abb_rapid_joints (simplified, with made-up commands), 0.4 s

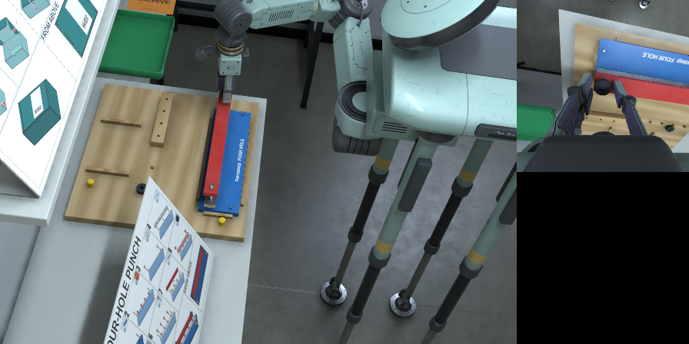R joints 88 102 -67 123 113 -102 -150, 557 -148 947, 0 0 -100, -18 98 0, 35. Torso joints 598. Base. Camera 483 1234 2311, -2 -64 -77, -99 -9 10
MoveAbsJ [88.2,102.0,-66.8,123.4,113.0,-102.1,-150.1], v10, fine, tool0;
g_MoveTo 35.4;
Set_torso [597.9];
Set_base [0.0,0.0,0.0];

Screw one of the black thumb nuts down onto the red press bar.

MoveAbsJ [87.7,100.8,-66.2,123.4,112.5,-103.2,-156.6], v20, fine, tool0;
g_MoveTo 21.5;
Set_base [0.1,0.0,0.0];
